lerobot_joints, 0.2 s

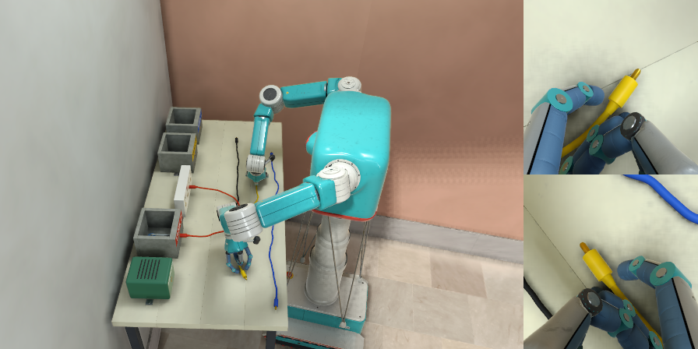R joints 82 13 -102 88 78 -94 -3, 371 -104 13, 8 -54 -84, -13 83 -55, 0, tips 0 24 80, 17 0 123, 0 -6 96, -17 0 123. L joints 75 60 -109 108 84 -82 13, 311 386 13, -35 42 -84, -52 65 55, 0, tips 0 -23 80, 17 0 123, 0 6 96, -17 0 123. Torso joints 487. Base. Camera 59 1332 1373, 15 -72 -67, -97 -23 3
{"right_j1.pos": 82.0, "right_j2.pos": 12.6, "right_j3.pos": -102.1, "right_j4.pos": 88.1, "right_j5.pos": 78.0, "right_j6.pos": -94.5, "right_j7.pos": -3.4, "right_grip.pos": 0, "right_thumb_x.pos": 0.0, "right_thumb_y.pos": 23.6, "right_thumb_z.pos": 79.6, "right_index_x.pos": 17.0, "right_index_y.pos": 0.0, "right_index_z.pos": 122.8, "right_middle_x.pos": 0.0, "right_middle_y.pos": -5.8, "right_middle_z.pos": 95.7, "right_ring_x.pos": -16.9, "right_ring_y.pos": 0.0, "right_ring_z.pos": 123.0, "left_j1.pos": 75.1, "left_j2.pos": 60.4, "left_j3.pos": -109.2, "left_j4.pos": 108.2, "left_j5.pos": 84.5, "left_j6.pos": -81.9, "left_j7.pos": 12.9, "left_grip.pos": 0, "left_thumb_x.pos": 0.0, "left_thumb_y.pos": -23.2, "left_thumb_z.pos": 79.6, "left_index_x.pos": 16.8, "left_index_y.pos": 0.0, "left_index_z.pos": 123.3, "left_middle_x.pos": 0.0, "left_middle_y.pos": 6.1, "left_middle_z.pos": 96.1, "left_ring_x.pos": -17.0, "left_ring_y.pos": 0.0, "left_ring_z.pos": 123.1, "t1.pos": 487.3, "forward.pos": 0.0, "left.pos": 0.0, "turn_left.pos": 0.0}

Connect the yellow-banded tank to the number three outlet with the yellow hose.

{"right_j1.pos": 82.1, "right_j2.pos": 12.6, "right_j3.pos": -102.1, "right_j4.pos": 88.1, "right_j5.pos": 78.0, "right_j6.pos": -94.5, "right_j7.pos": -3.4, "right_grip.pos": 0, "right_thumb_x.pos": 0.0, "right_thumb_y.pos": 23.7, "right_thumb_z.pos": 85.3, "right_index_x.pos": 17.4, "right_index_y.pos": 0.0, "right_index_z.pos": 122.8, "right_middle_x.pos": 0.0, "right_middle_y.pos": -13.8, "right_middle_z.pos": 83.5, "right_ring_x.pos": -17.3, "right_ring_y.pos": 0.0, "right_ring_z.pos": 123.0, "left_j1.pos": 75.1, "left_j2.pos": 60.4, "left_j3.pos": -109.2, "left_j4.pos": 108.2, "left_j5.pos": 84.5, "left_j6.pos": -81.9, "left_j7.pos": 12.9, "left_grip.pos": 0, "left_thumb_x.pos": 0.0, "left_thumb_y.pos": -23.2, "left_thumb_z.pos": 85.0, "left_index_x.pos": 5.8, "left_index_y.pos": 0.0, "left_index_z.pos": 121.3, "left_middle_x.pos": 0.0, "left_middle_y.pos": 13.8, "left_middle_z.pos": 82.9, "left_ring_x.pos": -6.0, "left_ring_y.pos": 0.0, "left_ring_z.pos": 121.6, "t1.pos": 487.3, "forward.pos": 0.2, "left.pos": 0.0, "turn_left.pos": 0.0}
